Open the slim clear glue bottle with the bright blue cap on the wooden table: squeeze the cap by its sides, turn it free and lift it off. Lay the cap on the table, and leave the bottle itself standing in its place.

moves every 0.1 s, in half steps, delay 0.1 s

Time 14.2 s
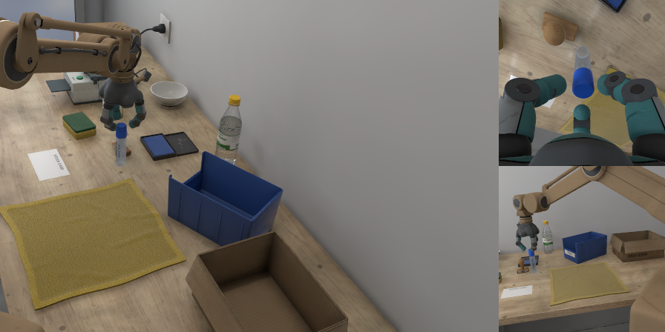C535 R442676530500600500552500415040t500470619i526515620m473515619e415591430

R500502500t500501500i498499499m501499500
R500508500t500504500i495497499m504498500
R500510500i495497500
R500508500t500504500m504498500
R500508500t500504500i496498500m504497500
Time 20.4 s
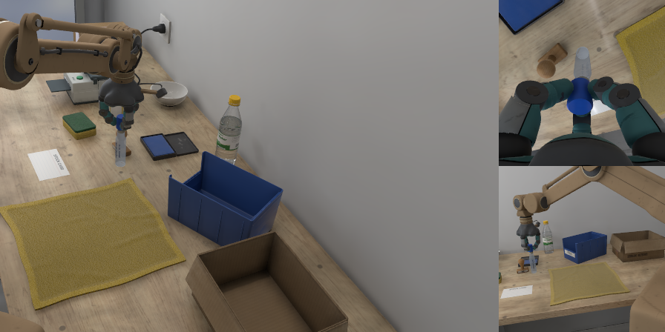C535 R442676530500600500456500410019t500478618i516509619m483510618e416591430

hold
hold
R497484494
R493470487
R478466468t500521484i475485473m523486476
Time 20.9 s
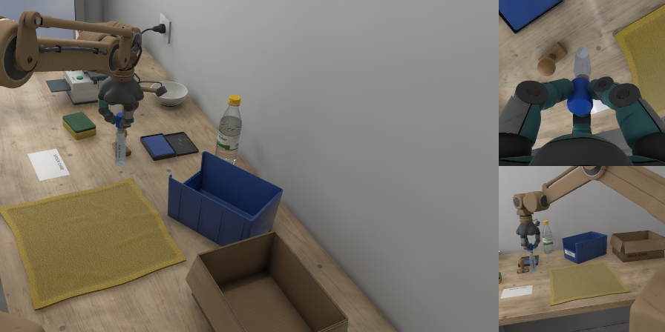C535 R442674529500600500456500410019t500478618i516509619m483510618e415590430

R463472446
R451484426500498500500
R445502418
R450536425
R460566440
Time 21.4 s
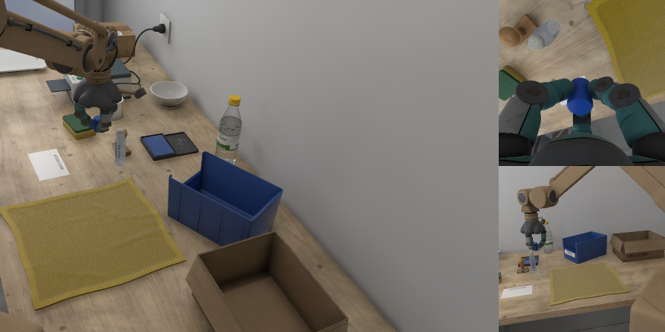C535 R430671512500600501457501410019t500479618i516509619m483510618e410573419

R475590465
R490600488
R499596499
R501584499
R500564497t500521483i476485473m522486476
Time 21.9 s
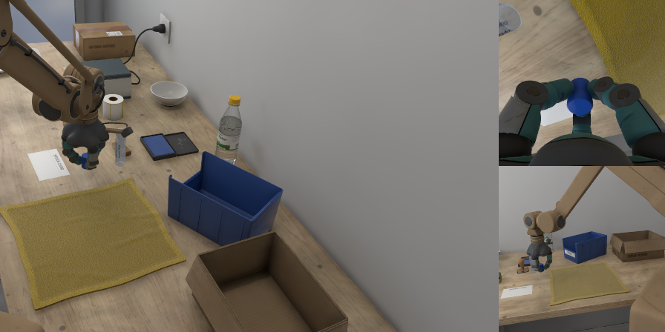C535 R426695506500600500457500410019t500479618i516509619m483510618e409579424

R499546499i476485473m522485476
R500528500i476484473m522485476
R500516500i476484473m522485476
R500508500i476484473m522485476
R500504500i476484474m522485477
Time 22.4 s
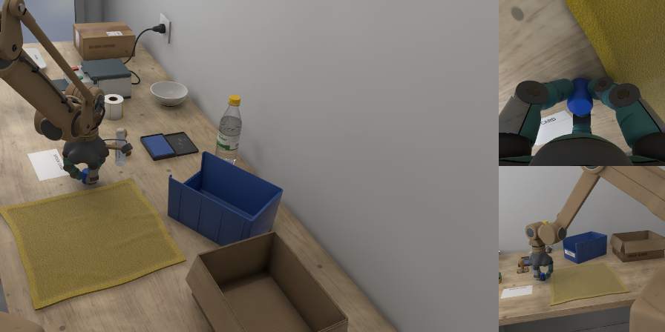C535 R426705506500600500457500410019t500479618i516509619m483510618e410586429

Ri476484474m522485477
Ri476484474m522485477
Ri476484473m522485476
Ri476484473m522485476
Rt500517488i481487482m518488484
Rt500506497i492495495m507495496
R500498500t500499500i500500499m501500500
R500496500i500500499m500500499
